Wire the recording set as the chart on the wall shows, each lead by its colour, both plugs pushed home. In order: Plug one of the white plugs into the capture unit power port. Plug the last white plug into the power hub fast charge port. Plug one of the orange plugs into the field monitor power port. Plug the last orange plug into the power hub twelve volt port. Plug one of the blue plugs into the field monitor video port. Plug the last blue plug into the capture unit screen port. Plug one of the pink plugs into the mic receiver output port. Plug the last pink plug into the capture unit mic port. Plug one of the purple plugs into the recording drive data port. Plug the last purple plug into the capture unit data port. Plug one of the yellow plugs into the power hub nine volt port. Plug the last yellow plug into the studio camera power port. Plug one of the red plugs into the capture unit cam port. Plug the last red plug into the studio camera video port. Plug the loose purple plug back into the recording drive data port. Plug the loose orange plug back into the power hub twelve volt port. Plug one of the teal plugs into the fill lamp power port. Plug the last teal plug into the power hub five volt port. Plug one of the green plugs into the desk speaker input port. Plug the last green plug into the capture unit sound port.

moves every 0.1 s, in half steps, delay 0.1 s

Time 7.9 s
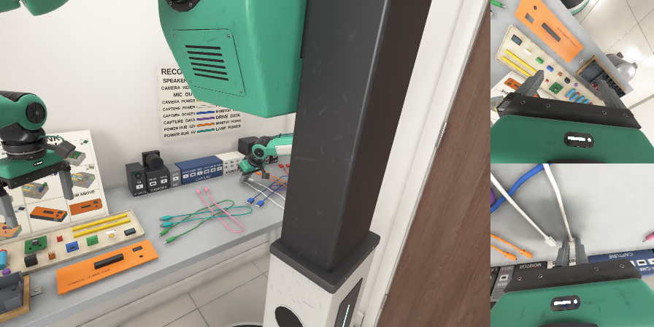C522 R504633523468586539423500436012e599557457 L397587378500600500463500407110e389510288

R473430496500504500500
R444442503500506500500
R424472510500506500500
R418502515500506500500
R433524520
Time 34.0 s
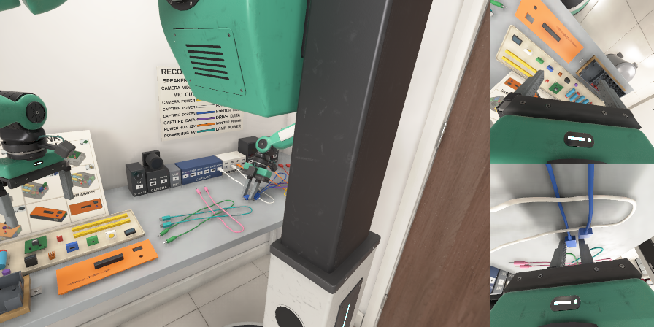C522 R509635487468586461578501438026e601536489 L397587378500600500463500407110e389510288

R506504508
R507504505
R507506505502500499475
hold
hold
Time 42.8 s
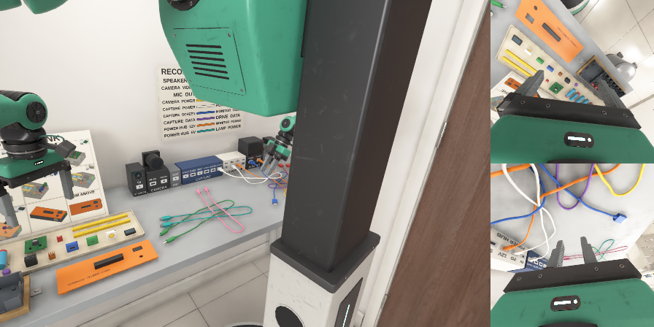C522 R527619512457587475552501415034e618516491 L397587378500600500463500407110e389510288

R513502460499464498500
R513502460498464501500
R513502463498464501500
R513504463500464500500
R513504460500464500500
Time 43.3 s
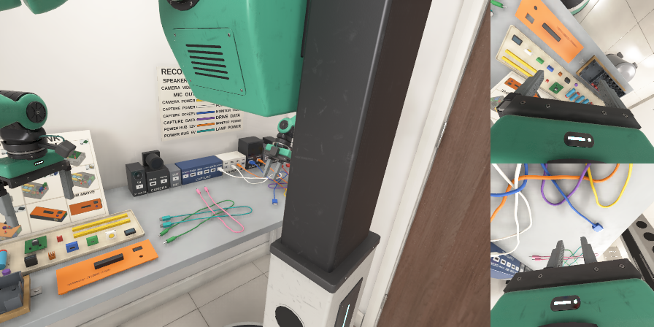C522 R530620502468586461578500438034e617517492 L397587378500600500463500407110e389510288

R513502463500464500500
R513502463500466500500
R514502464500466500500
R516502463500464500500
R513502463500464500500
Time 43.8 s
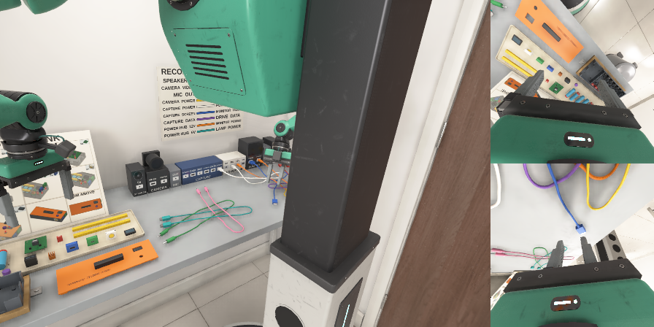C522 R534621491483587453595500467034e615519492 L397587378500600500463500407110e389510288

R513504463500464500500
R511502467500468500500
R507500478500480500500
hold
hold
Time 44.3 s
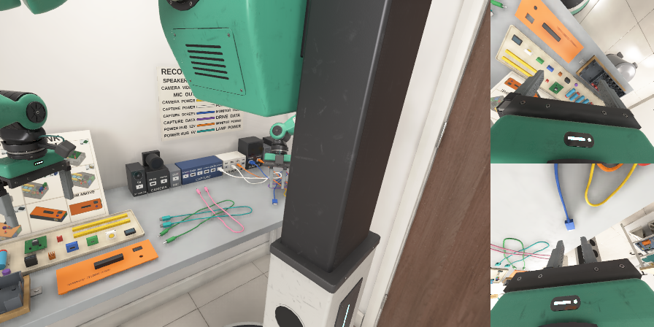C522 R537622484496587450600500493034e613521492 L397587378500600500463500407110e389510288

hold
R499522496500496500500
R496544495500492500500
R496550495500492500500
R497548497500494500500
R500540497500496500500
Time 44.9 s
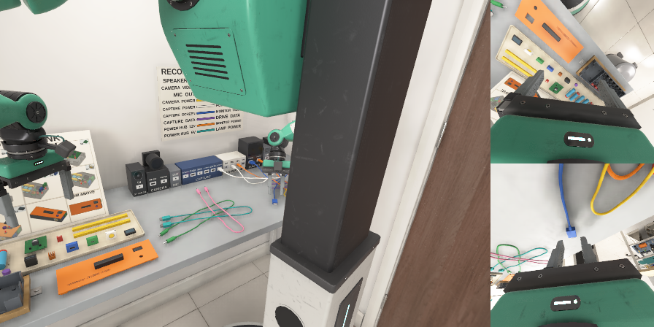C522 R536629483498586450600500498034e610527491 L397587378500600500463500407110e389510288

R502526499
R502512499
R502504499
R502504499503500500466
hold
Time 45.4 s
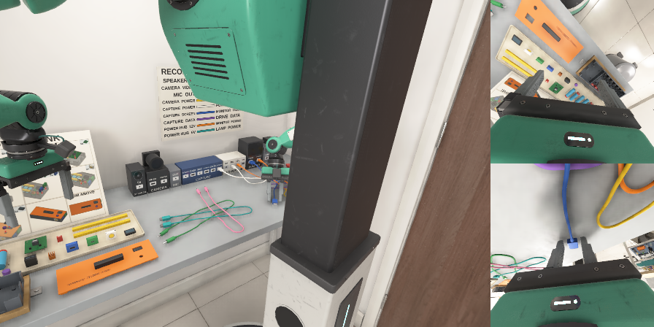C522 R536635483499586450600501499034e607531489 L397587378500600500463500407110e389509288

R503504497500500500500
hold
hold
hold
R503494513
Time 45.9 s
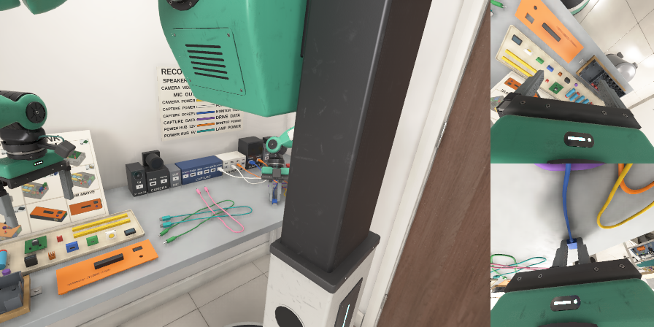C522 R536635483499587450600501499019e607531489 L397587378500600500463500407110e389510288

R502482527
R501458528500504500500
R500442521500510500500
R498446513500522500500
R492456509500532500500
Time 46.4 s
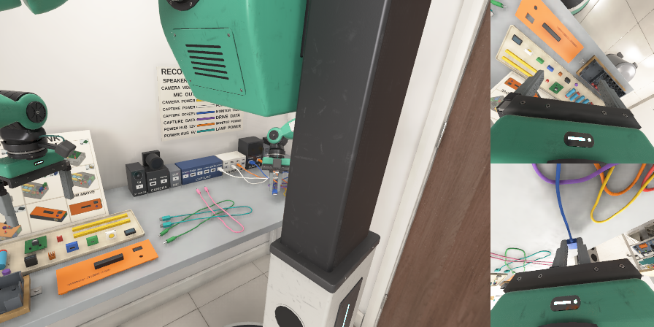C522 R536626489497587451600500494019e609526492 L397587378500600500463500407110e389509288

R485466507500536500500
R477470509500536500500
R472478511500536500500
R468484512500538500500
R465490511500538500500
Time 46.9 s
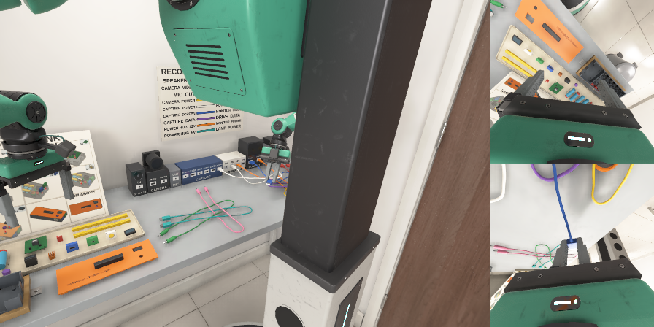C522 R530618492480587454592500460019e614519492 L397587378500600500463500407110e389510288

R464494510501536502500
R462496511501536502500
R464496513500536500500
R465498511500536500500
R465500511501536502500
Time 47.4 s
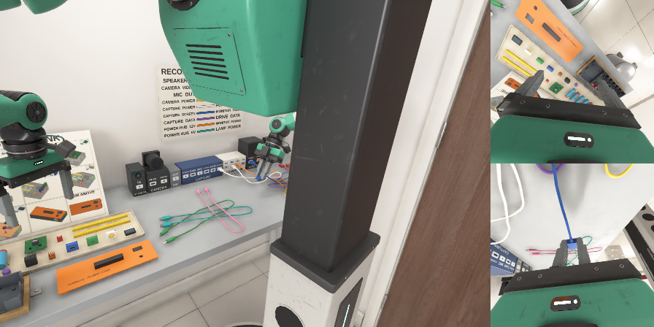C522 R519617496466587464572500431019e615521491 L397587378500600500463500407110e389510288

R465498511501536502500
R464498513500536500500
R464498513500536500500
R464498513500536500500
R464498513500538500500
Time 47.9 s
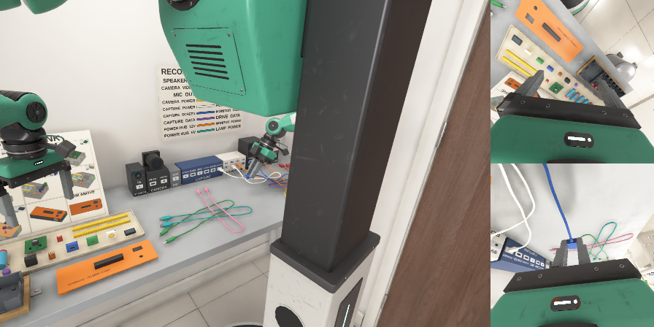C522 R509617499455587478544500410019e613526488 L397587378500600500463500407110e389510288

R464498513501538502500
R465498511501536502500
R465498511500536500500
R466498513500536500500
R468498512502536499500
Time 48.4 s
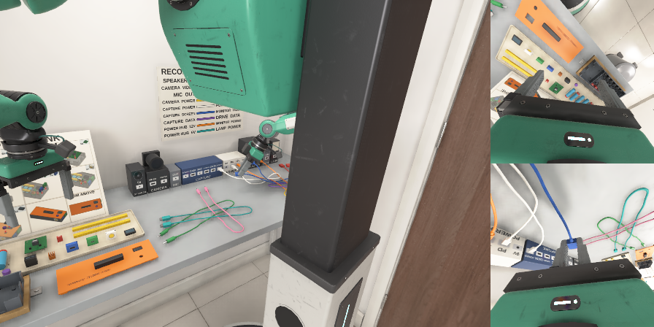C522 R499617503450586494511500401019e610534483 L397587378500600500463500407110e389509288

R466498513502536499500
R465498511500536500500
R465498511500538500500
R466498513501538502500
R466498513501536502500
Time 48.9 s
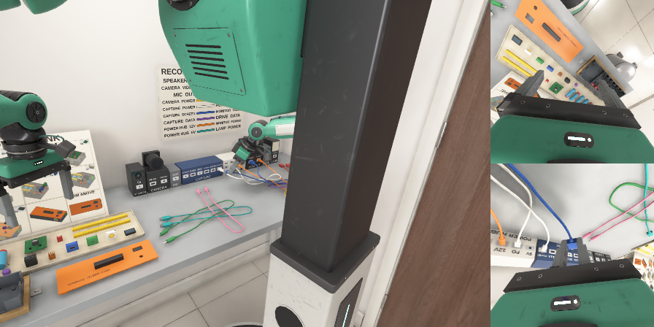C522 R489617507451587512476499403019e603547472 L397587378500600500463500407110e389510288

R465500511500536500500
R466500513502538499500
R466500513502538499500
R468502514500536500500
R470506515500536500500
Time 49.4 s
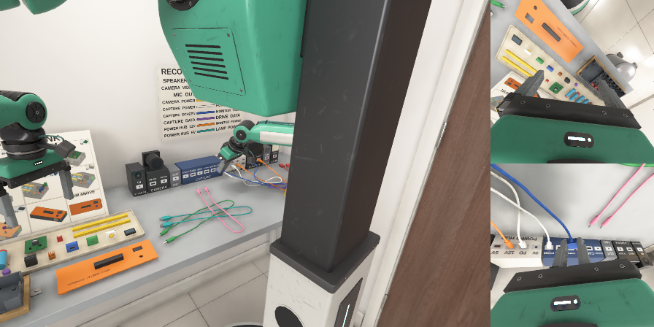C522 R480617511459587528443500418019e590560460 L397587378500600500463500407110e389510288

R473510515502536499500
R475514516502534499500
R473520521501528502500
R475528524501522502500
R481530521500512500500
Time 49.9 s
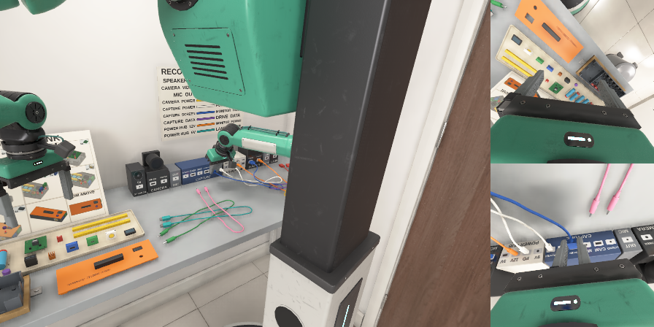C522 R471622516469586540421500438019e573568450 L396587378500600500463500407110e389509288

R487526516
R495514510
hold
hold
hold
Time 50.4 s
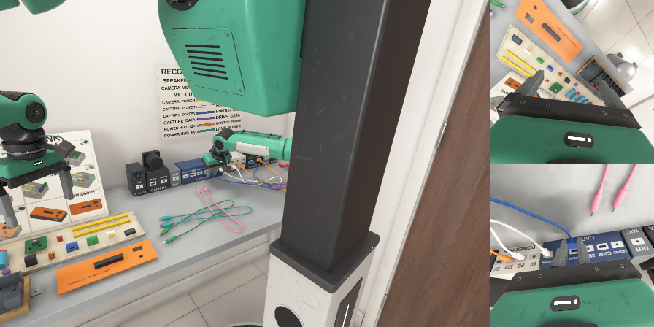C522 R469626519470587540419500441019e566569451 L397587378500600500463500407110e389509288

hold
R503500500
R504500502
hold
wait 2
R497498505
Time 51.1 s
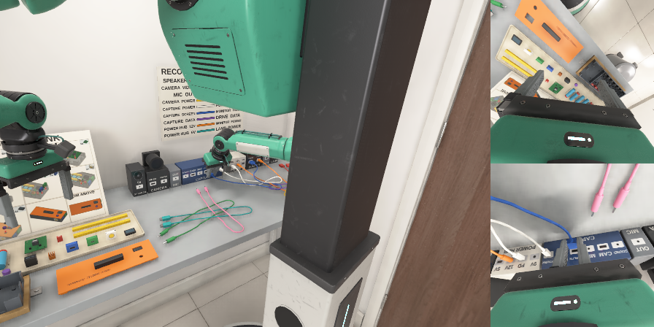C522 R469626519470587540419500441019e566569451 L397587378500600500463500407110e389509288

R492496512
R492496515
R492498515
R493500514
R492498515
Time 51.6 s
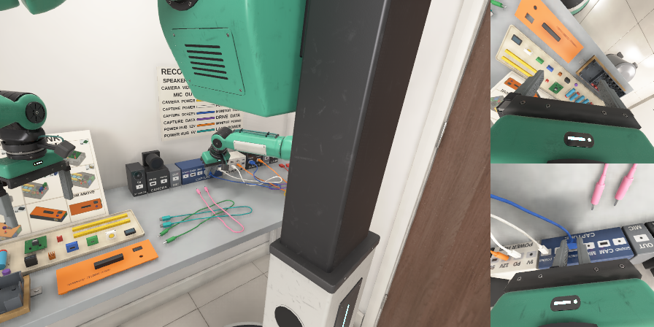C522 R467626522471587540419500441019e564569453 L397587378500600500463500407110e389509288

R490498519
R488498523
R491498518
hold
hold
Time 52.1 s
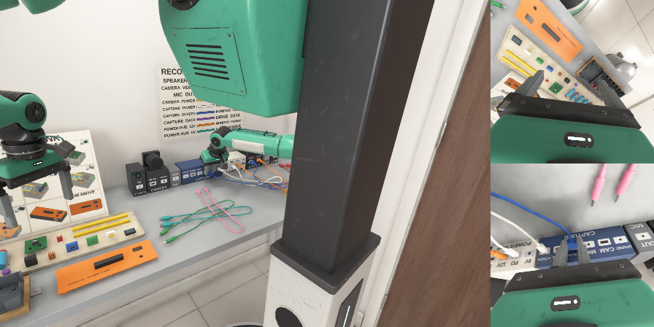C522 R466626523471588539419500441019e562568455 L397587377500600501463500407110e389510288

R496498511
R500498506505500503515
R500498503504500502507
R503496495501500502500
R508478488
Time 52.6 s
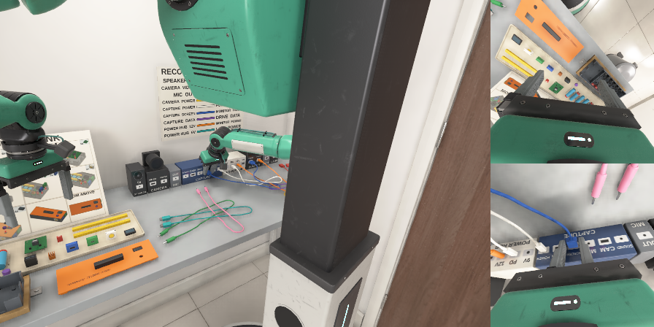C522 R465626524471587540419500441026e562568454 L396587378500600500464500407110e389510288

R510462481
R504452465500504500500
R496454446500510500500
R485472426500514500500
R476490416500516500500
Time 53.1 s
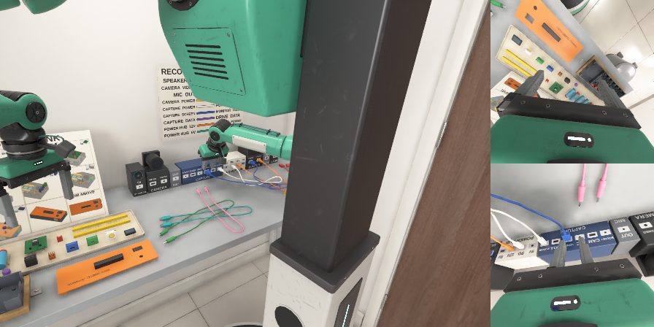C522 R466616514472586542416500445026e564569449 L397587378500600500463500407110e389509288

R475504419500516500500
R480512430500516500500
R488524452500514500500
R494530474500510500500
R498520488
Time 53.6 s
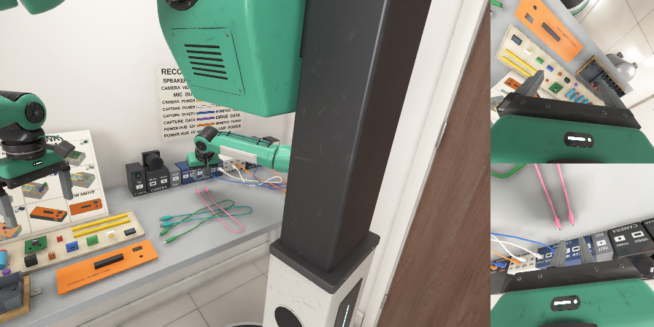C522 R460620496479586545409500458026e557572432 L396587378500600500463500407110e389510288

R502506496
hold
hold
R502520499
R502544499500498500500
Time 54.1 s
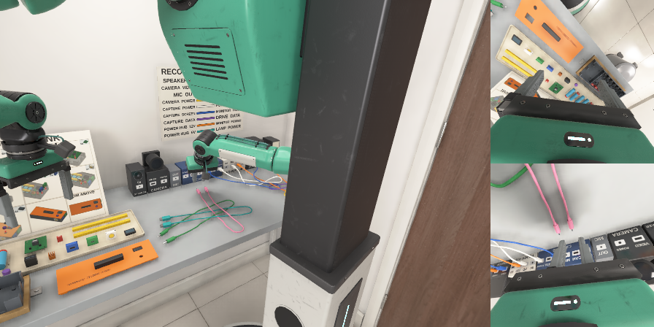C522 R460622495479586546409500458026e556572430 L397587378500600500463500407110e389510288

R500550500e499502511
R501546502
R503538500
R503526497
R503512497
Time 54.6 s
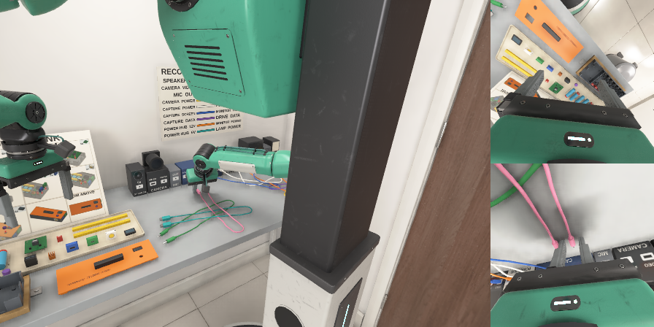C522 R460634495479586546409500458026e556572431 L396587378500600500463500407110e389510288

hold
R503502500500498500474
hold
hold
hold
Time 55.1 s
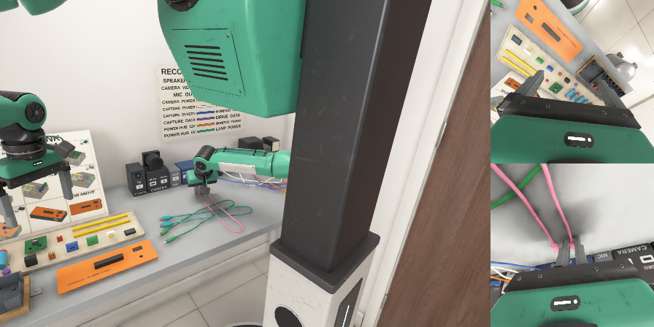C522 R459635494478586546410500457011e556572432 L396587378500600500463500407110e389510288

hold
hold
R504484499
R505462496
R498434494500494500500
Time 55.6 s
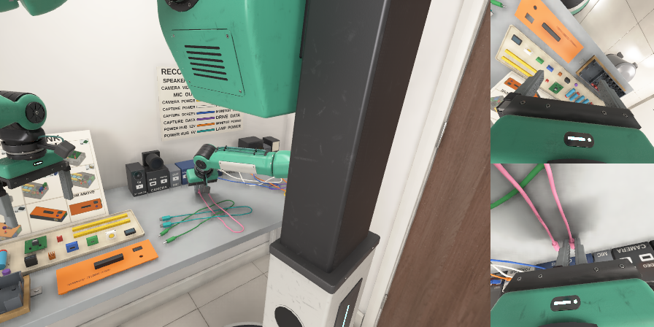C522 R460633494478586545410500457011e556572431 L396587378500600500463500407110e389510288

R488420492500486500500
R455434491500482500500
R425464495500480500500
R423504508500484500500
R442532521498488501500
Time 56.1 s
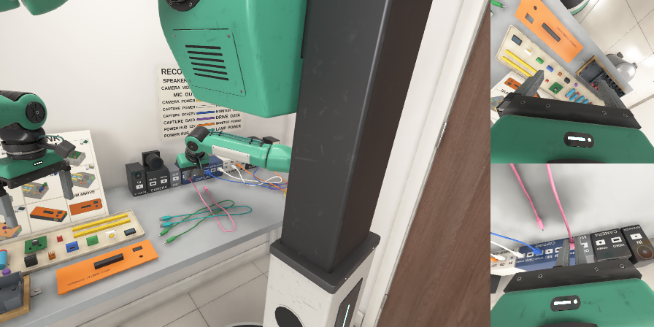C522 R448618493472586542417500444011e552572434 L397587378500600500463500407110e389510288

R464538523
R484530519
R497516508
R501504502
hold
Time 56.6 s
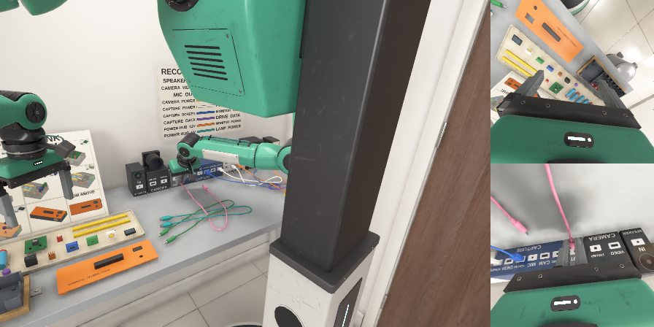C522 R441626497470587540419500441011e544571440 L397587378500600500463500407110e389510288

hold
R498500507
R495500515
R491498518e488496520
R490496516
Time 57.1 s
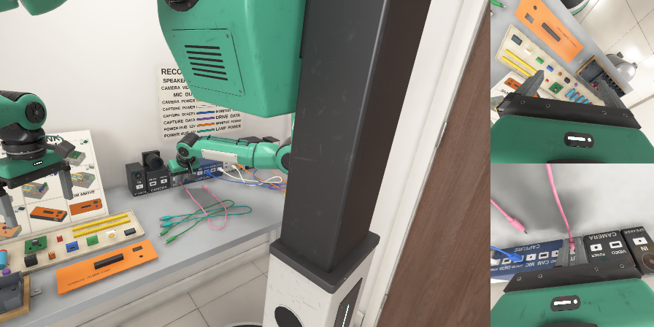C522 R439627499470587540419500441011e542571441 L396587378500600500463500407110e389510288

R490498516
R490498519
R488498520
R487498524
hold
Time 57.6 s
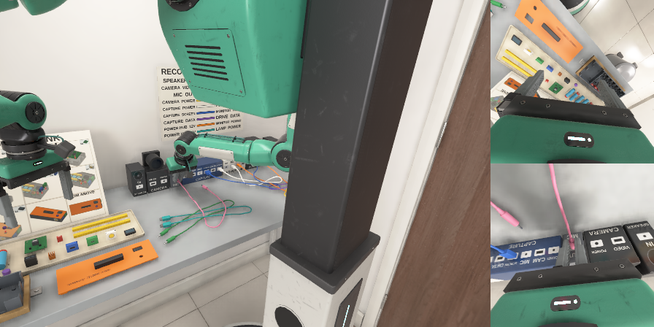C522 R437627502471587540419500441011e539570445 L397587378500600500463500407110e389510288

R491498518
hold
hold
hold
R495498512
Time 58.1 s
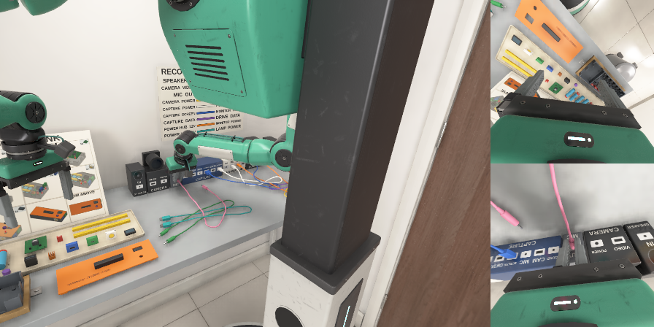C522 R437627502472588539419500441011e538570445 L397587378500600500463500407110e389510288

R498498507505500503514
R500498503505500503508
R506498495
R512478490
R518460487
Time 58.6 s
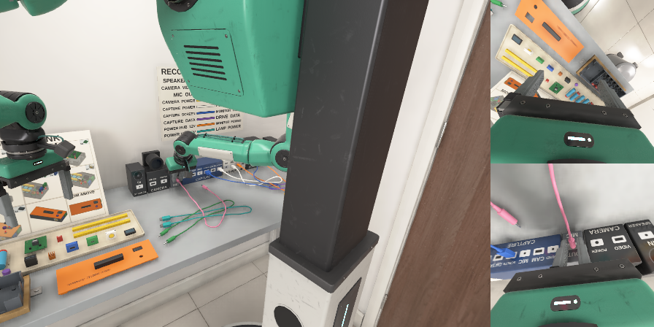C522 R437626503471586541419500441019e539570445 L396587378500600500463500407110e389510288

R535452491498496501500
R556454497500492500507
R577472508500490500500
R588490514500488500500
R587502515500488500500
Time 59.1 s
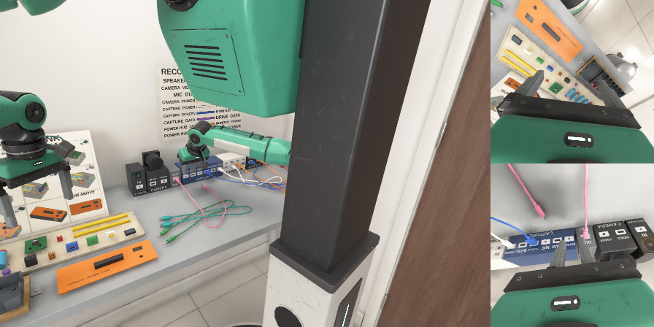C522 R451616502468586539423500436026e552571444 L396587378500600500463500407110e389510288

R574512513500488500500
R550524510500490500500
R531530505500494500500
R514520501
hold
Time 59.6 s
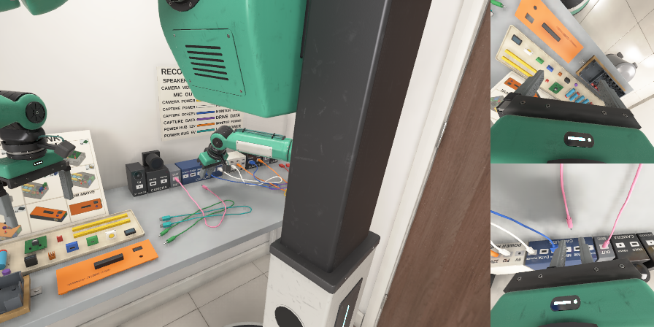C522 R465621505465586536429500430026e570569447 L396587378500600500464500407110e389510288

hold
R504520499500500500494
R506542498500502500500e496500498
R503550497
R502546499498502501500
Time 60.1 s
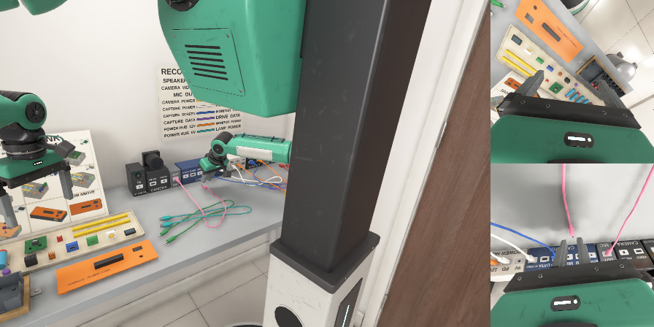C522 R466628504465586536428500430020e570569446 L396587378500600500463500407110e389510288

R503538497
R504526499500502500500
R503512500
hold
R501502502500500500481
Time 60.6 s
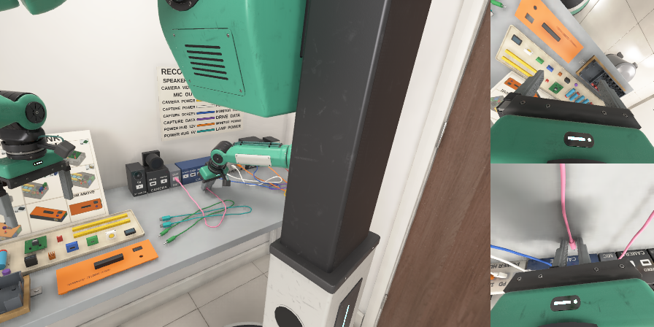C522 R466635504466587536427500432020e568570445 L397587378500600500463500407110e389510288

hold
hold
R503502500
hold
hold
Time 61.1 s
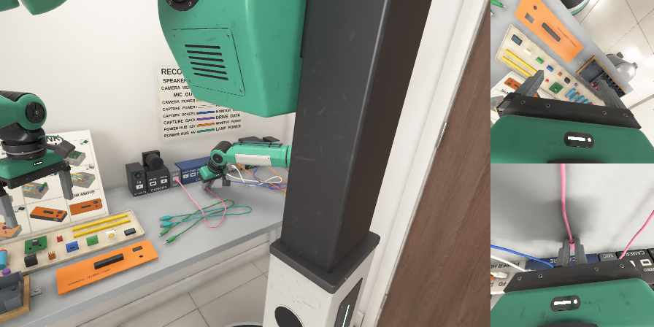C522 R466635504466587537427500431010e568570445 L396587378500600500463500407110e389510288

R504488499
R504470499
R506446498501504502500
R507432499501508502500
R505436512500514500500
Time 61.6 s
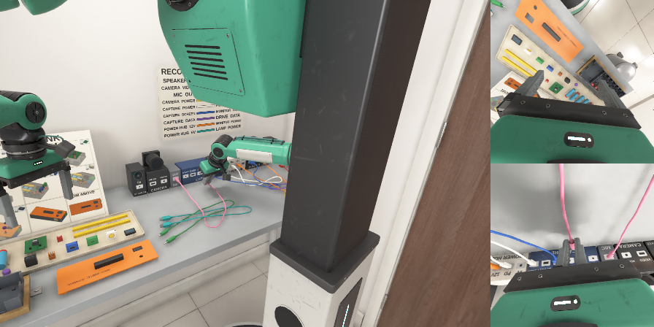C522 R466627504466586538426500433010e569570444 L396587378500600500463500407110e389510288

R499454527500516500500
R493492535500512500500
R487530534500508500500
R486536527
R491526518
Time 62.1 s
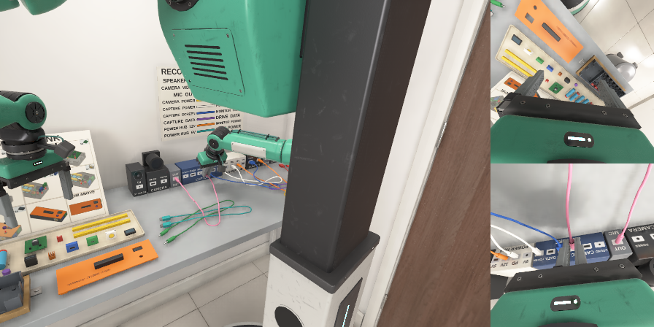C522 R464624511470586541419500441010e564570445 L396587378500600500463500407110e389510288

R498512507
R503504500
hold
hold
R497500508
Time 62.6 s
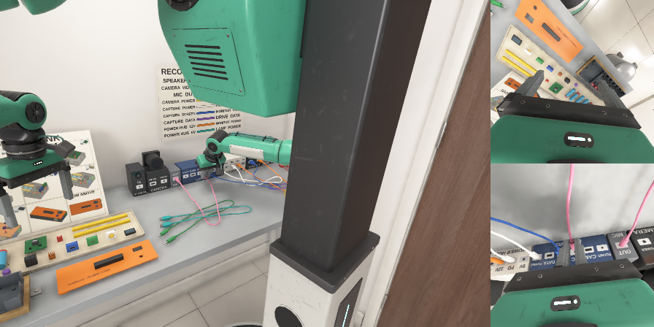C522 R463626513470586541419500441010e562570446 L397587378500600500463500407110e389509288

R492500515
R492498515
R492498515
R490498516
R490498519
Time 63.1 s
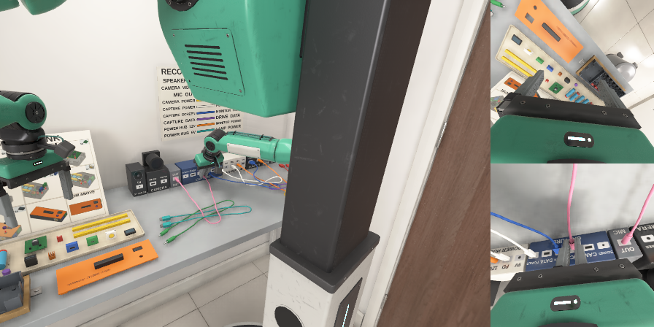C522 R461627516470586541419500441010e559570449 L396587378500600500463500407110e389510288

R488498523
R487498524
R490498519
hold
hold
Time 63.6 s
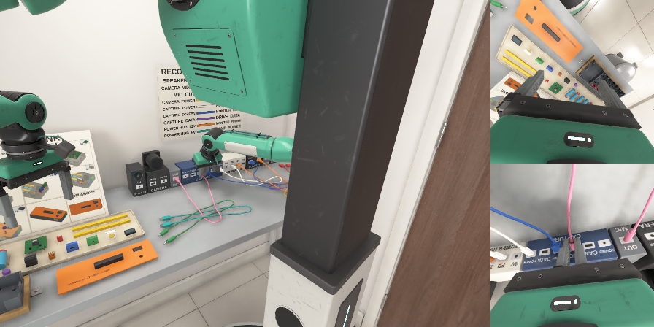C522 R459627518471587539419500441010e556570451 L397587377500600501463500407110e389510288

R495498512
R500498506504500505515
R500498503504500502508
R503496497
R511476491501500502500e516500500
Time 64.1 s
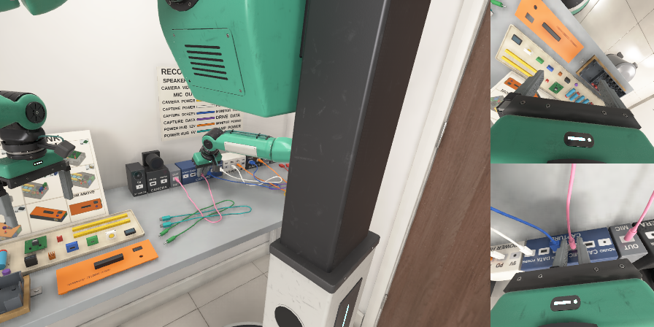C522 R459627519471587540419500441018e556570451 L396587378500600500464500407110e389510288

R521456487501502502500e526498499
R543450489500512500500
R567456493500522500512
R582476498500530500500
R590492504500536500500
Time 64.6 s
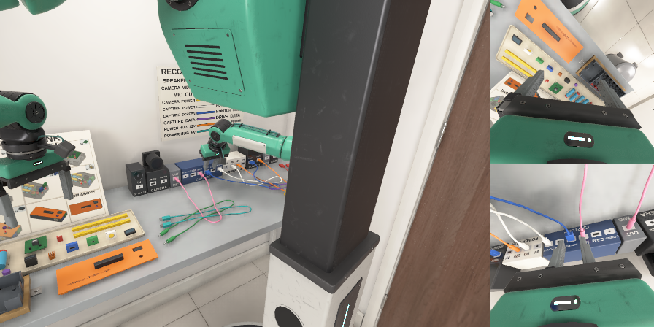C522 R470616516475586544413500451030e564570447 L397587378500600500463500407110e389509288

R595500506500536500500
R595502506500536500500
R593502507500536500500
R592502506500536500500
R595504506502538499500
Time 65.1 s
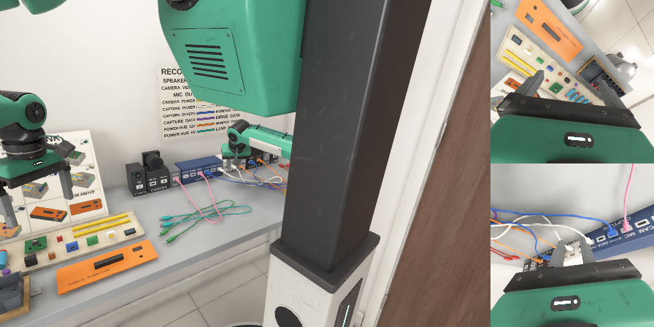C522 R495616518491587549401499483030e574570435 L397587378500600500463500407110e389510288

R596502505502538499500
R595502506500536500500e519496470
R595502506500536500500e519496476
R595502506499538498500e513496476
R595502506499538498500
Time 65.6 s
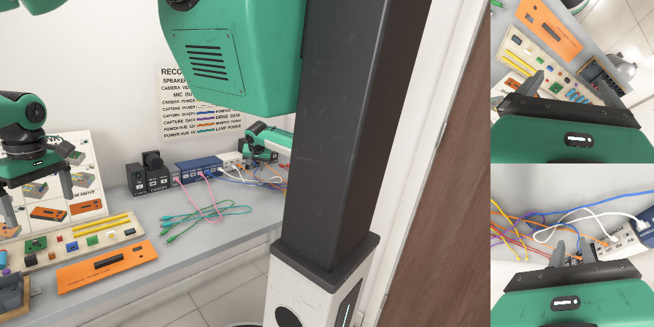C522 R521617520509587549402499518030e580568426 L397587378500600500463500407110e389510288

R595504506502536499500
R592504506502536499500
R593504507500536500500
R592504509500536500500
R593504507500538500500e503498497
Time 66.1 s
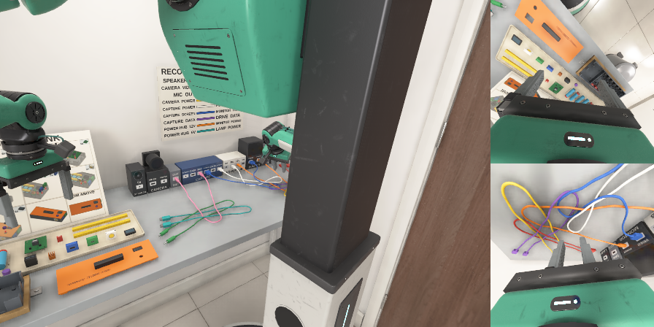C522 R547618522525587543414499551030e582567420 L397587378500600500463500407110e389510288

R593504507500538500500
R594504509500536497500
R593504507499536498500
R593504507500536500500
R593504507500536500500e503500516
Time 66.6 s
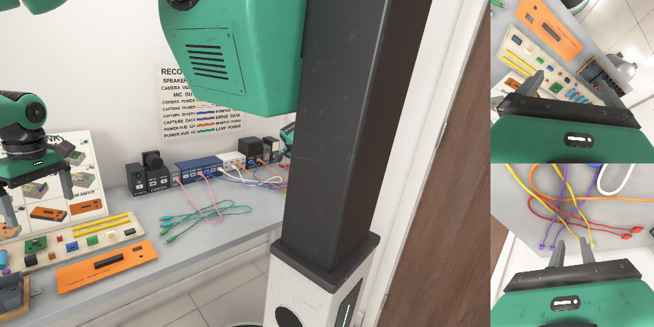C522 R572620525538587531437500578030e582567420 L397587378500600500463500407110e389510288

R593504507502536499500e505500522
R590504507502536499500e502502524
R589504506500536500500e502502527
R585504507500534500500e503500531
R570502506500528500500
